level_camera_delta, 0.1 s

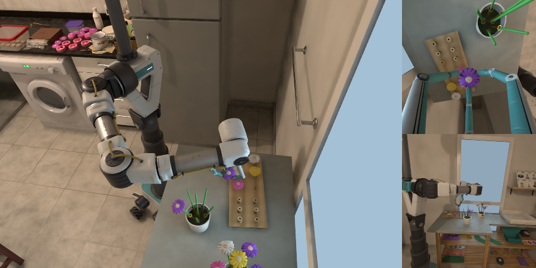R 67 916 644, 0 98 18, -65 -14 75, 50, tips 0 -32 199, 28 16 199, -26 15 199. Base. Camera 1127, -4 73 68, 100 5 0

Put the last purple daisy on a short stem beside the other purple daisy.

R469478443506505501485t500511498i485491496m515491496 B500500500
